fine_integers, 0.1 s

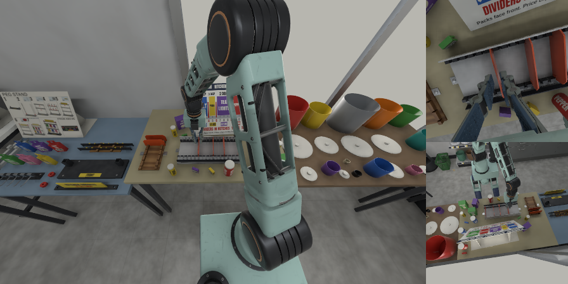R 481 177 894, 1 0 -100, -6 -100 0, 16. Base. Camera -5 130 1476, 62 -4 -78, -7 -100 0
48060,17718,89418,31394,-870,147,1599,0,0,0

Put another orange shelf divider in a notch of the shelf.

48709,21114,91350,31296,2319,89,1600,2,1,0
